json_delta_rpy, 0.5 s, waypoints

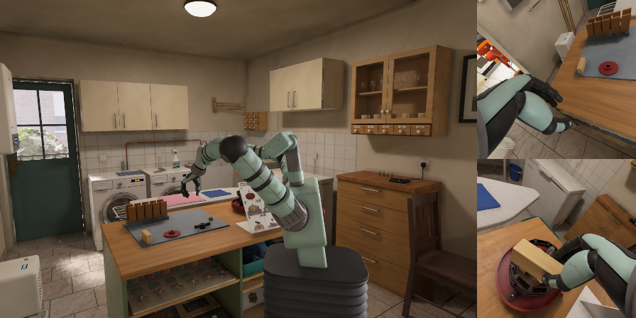R 429 -670 1136, 27 -2 -96, -46 -88 -11, 21, tips 13 23 104, 17 57 105, 4 58 105. L 497 73 1169, -7 -27 -96, -98 -15 12, 30, tips 12 -18 104, 18 -60 105, 3 -61 105. Base. Camera 11 1217 1474, 23 -96 -12, -97 -23 -1

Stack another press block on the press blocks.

{"right": {"position": {"x": -56.4, "y": -83.4, "z": -29.9}, "rotation": {"roll": -1.1, "pitch": -0.1, "yaw": -6.5}, "grip": 0.08, "thumb": {"thumb_x": 1.3, "thumb_y": 14.0, "thumb_z": -4.1}, "index": {"index_x": -0.3, "index_y": -10.3, "index_z": -3.0}, "middle": {"middle_x": 0.2, "middle_y": -5.0, "middle_z": -1.7}}, "left": {"position": {"x": -0.1, "y": 0.1, "z": 0.0}, "thumb": {"thumb_x": 0.1, "thumb_y": -0.6, "thumb_z": 0.0}, "index": {"index_x": 0.0, "index_y": 0.4, "index_z": 0.0}}}
